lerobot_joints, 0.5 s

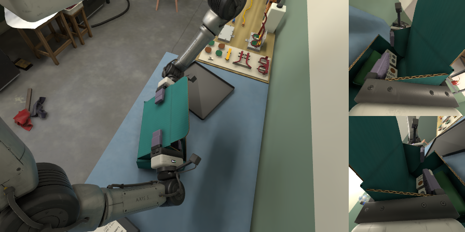R joints 22 16 -80 55 -43 81 -94, 216 -1 157, -64 77 7, 57 53 -63, 69. L joints 19 35 -119 80 -121 -70 5, 141 106 157, 50 -86 7, -69 -36 63, 76. Torso joints 683. Base. Camera 358 -226 723, -26 46 -85, 80 59 8
{"right_j1.pos": 22.0, "right_j2.pos": 16.2, "right_j3.pos": -79.8, "right_j4.pos": 55.0, "right_j5.pos": -42.8, "right_j6.pos": 81.0, "right_j7.pos": -94.4, "right_grip.pos": 74, "left_j1.pos": 18.5, "left_j2.pos": 35.5, "left_j3.pos": -119.3, "left_j4.pos": 80.4, "left_j5.pos": -121.1, "left_j6.pos": -70.2, "left_j7.pos": 4.9, "left_grip.pos": 81, "t1.pos": 682.8, "forward.pos": 0.0, "left.pos": 0.0, "turn_left.pos": 0.0}

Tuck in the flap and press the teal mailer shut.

{"right_j1.pos": 21.8, "right_j2.pos": 16.2, "right_j3.pos": -79.8, "right_j4.pos": 54.9, "right_j5.pos": -42.8, "right_j6.pos": 81.0, "right_j7.pos": -94.7, "right_grip.pos": 71, "left_j1.pos": 15.9, "left_j2.pos": 42.4, "left_j3.pos": -121.0, "left_j4.pos": 81.7, "left_j5.pos": -125.4, "left_j6.pos": -74.8, "left_j7.pos": 2.2, "left_grip.pos": 86, "t1.pos": 682.7, "forward.pos": 0.0, "left.pos": 0.0, "turn_left.pos": 0.0}
